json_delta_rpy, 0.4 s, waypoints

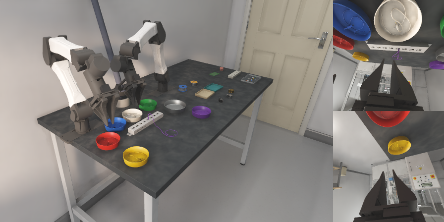R 295 -335 150, 68 -12 -72, 15 99 -2, 22. L 195 -87 100, 59 -15 -80, 25 97 -1, 22. Camera 901 -824 614, -51 71 -48, 80 60 4

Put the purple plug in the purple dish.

{"right": {"rotation": {"roll": 0.0, "pitch": 0.0, "yaw": 0.1}}, "left": {"position": {"x": 29.3, "y": 23.1, "z": -30.7}, "rotation": {"roll": 0.1, "pitch": 0.5, "yaw": 13.6}}}
